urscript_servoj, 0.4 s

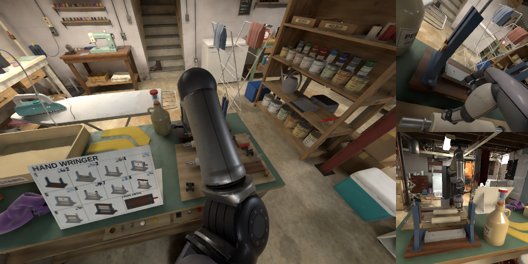R joints 135 28 -29 102 39 19 -8, 444 -507 122, 17 -4 -99, 35 -93 10, 39, tips 13 4 104, 12 75 105, 5 36 62, -8 34 55. Torso joints 829. Base. Head -56 46. Camera 96 -69 683, 39 -58 -72, -83 -56 0
servoj([2.3554, 0.4844, -0.5128, 1.7868, 0.6806, 0.3239, -0.1401])
rq_move(130)
set_thumb([0.013, 0.004, 0.104])
set_index([0.012, 0.075, 0.105])
set_middle([0.005, 0.036, 0.062])
set_ring([-0.008, 0.034, 0.055])
set_torso([0.829])
set_base([0.000, 0.000, 0.0000])
set_head([-0.9734, 0.7966])

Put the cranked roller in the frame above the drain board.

servoj([2.2517, 0.3886, -0.6662, 1.7113, 0.6241, 0.0073, -0.2849])
rq_move(129)
set_index([0.013, 0.075, 0.105])
set_base([0.000, 0.000, -0.0002])
